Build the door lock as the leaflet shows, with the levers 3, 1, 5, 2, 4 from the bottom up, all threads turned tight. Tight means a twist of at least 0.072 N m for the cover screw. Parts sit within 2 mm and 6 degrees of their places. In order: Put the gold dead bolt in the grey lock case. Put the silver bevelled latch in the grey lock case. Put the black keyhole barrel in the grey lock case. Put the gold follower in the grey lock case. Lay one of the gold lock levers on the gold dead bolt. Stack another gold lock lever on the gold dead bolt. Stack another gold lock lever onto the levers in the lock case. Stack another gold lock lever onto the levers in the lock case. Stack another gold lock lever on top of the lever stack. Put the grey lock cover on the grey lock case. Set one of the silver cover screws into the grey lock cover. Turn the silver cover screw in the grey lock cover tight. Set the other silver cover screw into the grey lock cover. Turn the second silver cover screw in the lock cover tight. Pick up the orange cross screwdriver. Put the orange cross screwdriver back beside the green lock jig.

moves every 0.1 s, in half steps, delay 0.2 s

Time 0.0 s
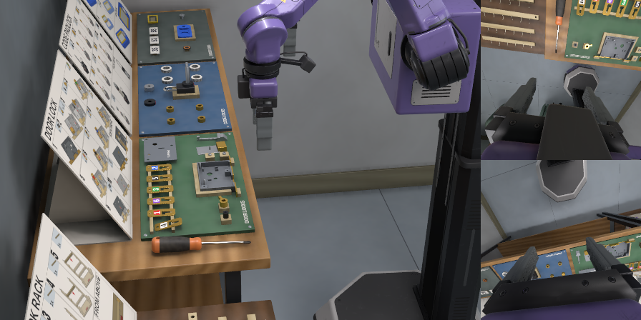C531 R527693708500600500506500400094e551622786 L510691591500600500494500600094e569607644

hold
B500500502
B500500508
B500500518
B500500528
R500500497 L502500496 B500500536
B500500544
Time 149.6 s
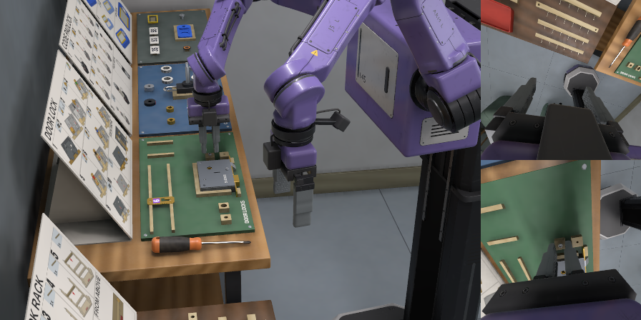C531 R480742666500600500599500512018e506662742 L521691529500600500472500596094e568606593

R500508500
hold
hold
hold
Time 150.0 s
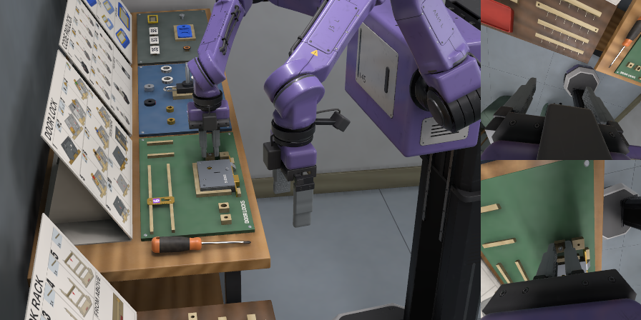C531 R480745666500600500599500512018e506663741 L521691529500600500472500596094e568606593

R500500500500500500482
hold
hold
hold
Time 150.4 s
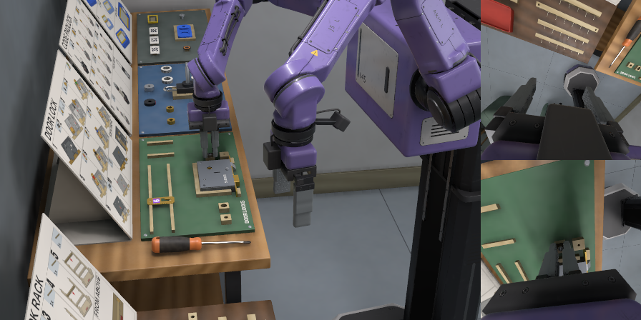C531 R480745666500600500599500512008e506663741 L521691529500600500472500596094e568606593

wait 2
R500476500
R499452493500494500500
R500432464500470500500e491476476
R496434431502442499500e476484447
R496452406503420500500
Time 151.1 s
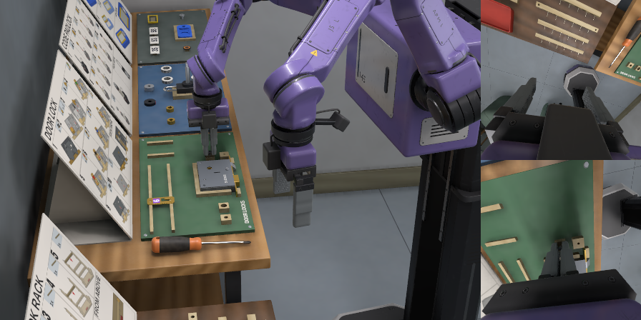C531 R480742666500600499599500513008e506661742 L521691529500600500472500596094e568606593

R495476394500410500500
R495492391500406500500
R494498393498406501500e471526406
R496502398498414501500
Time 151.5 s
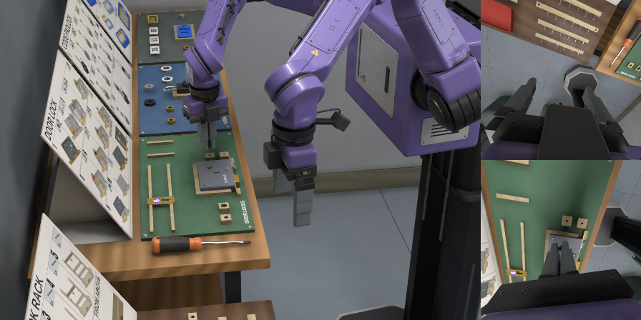C531 R479733653500600501586499550008e501659731 L521691529500600500472500596094e568606593

R496508408498430501500
R498514433498452501500
R498520458498472501500
R499520483
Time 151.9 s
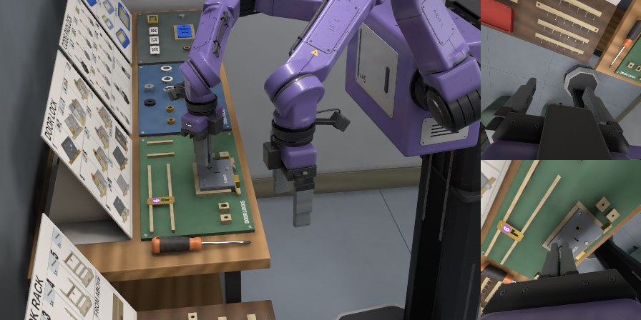C531 R478733635500600501550499587008e497663715 L521691529500600500472500596094e568606593

R499514496
R498508501
R500506500
R500504500
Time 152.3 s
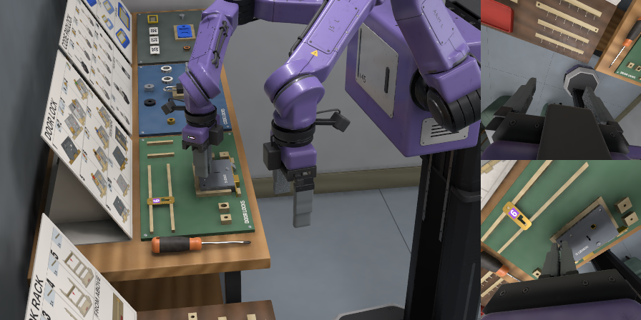C531 R478736630500600501539500592008e496665710 L521691529500600500472500596094e568606593

hold
hold
hold
hold
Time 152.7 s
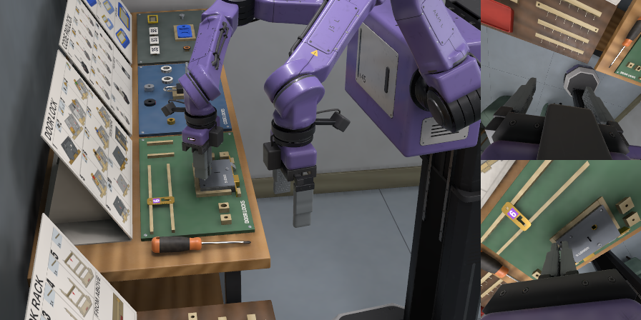C531 R478737630500600500539500592008e496665710 L521691529500600500472500596094e568606593

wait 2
R501506502
R502514503
R502520503
R501520502
R500516500
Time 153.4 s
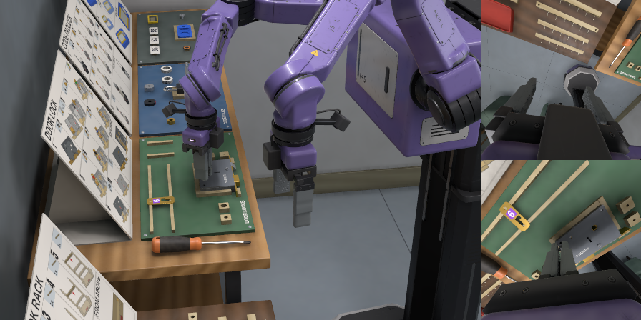C531 R478738630500600500539500592008e496666710 L521691529500600500472500596094e568606593

R502514499
R500510500
R501508502
R500506500e500514503
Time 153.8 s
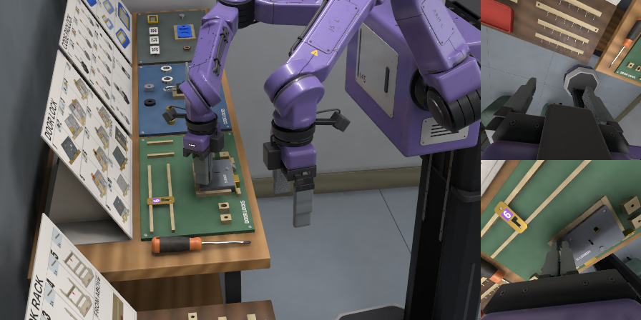C531 R478741630500600500539500592008e496667710 L521691529500600500472500596094e568606593

Re500514503
R500504500
hold
hold
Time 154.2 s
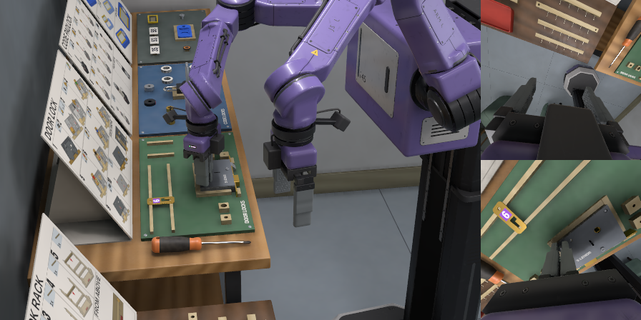C531 R478742630499600500539500592008e496669710 L521690529500600500472500596094e568606593

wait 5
R498504501
R501504502
hold
R503502500
R502504499
hold
R500502497
hold
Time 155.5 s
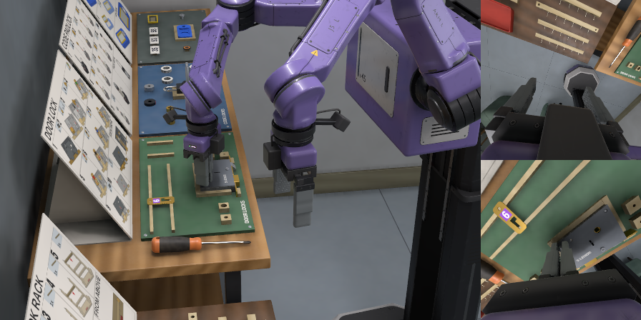C531 R478742630499600500539500592008e496669710 L521691529500600500472500596094e567606593

R499504498
R497504500
R500502500
hold
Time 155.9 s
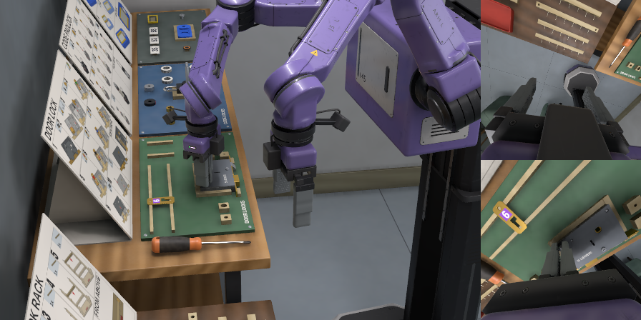C531 R478742630500600500539500592008e496669710 L521691529500600500472500596094e567606593

R503502500
hold
R500504500
R500504500
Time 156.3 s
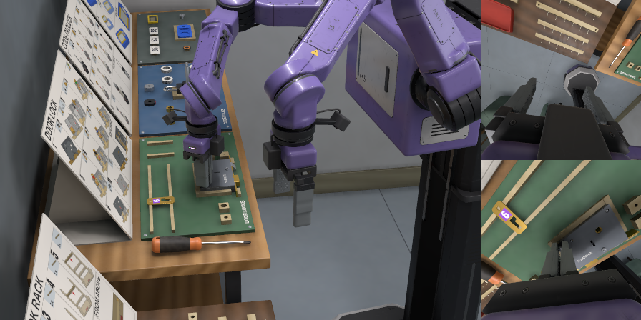C531 R478743630500600500539500592008e496669710 L521691529500600500472500596094e568606593

hold
R500506500
hold
hold
hold
R500504500
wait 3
R501502502
